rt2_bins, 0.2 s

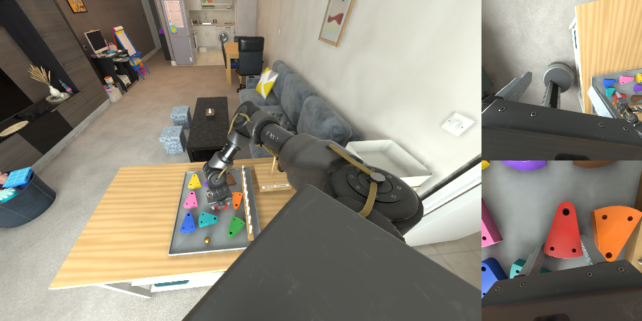R 477 -282 21, 19 -10 -98, -47 -88 0, 67. L 450 299 429, 0 0 -100, 44 -90 0, 110. Base. Head -45 45. Camera 108 -58 759, 50 -50 -71, -71 -71 0

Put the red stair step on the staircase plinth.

0 128 127 146 128 128 123 137 128 128 128 128 128 128 0 128 128 128 128 128
